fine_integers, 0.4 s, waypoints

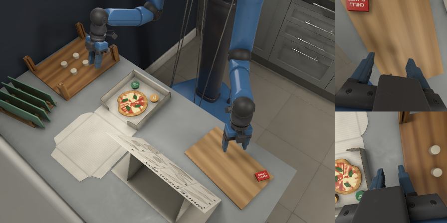R 556 -250 146, 40 1 -92, 2 -100 0, 32. L 472 475 82, 13 13 -98, 74 -67 1, 71. Base. Camera 1037 616 1109, -42 -37 -83, -65 76 -1
55600,-25010,14592,-30656,-314,-6436,3151,47179,47456,8187,-28026,-12392,-2646,7122,0,0,0

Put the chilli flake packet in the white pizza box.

55596,-24998,14597,-30664,-312,-6434,3151,47631,61052,5743,-26906,-14403,-2289,7122,-11,-3,-1
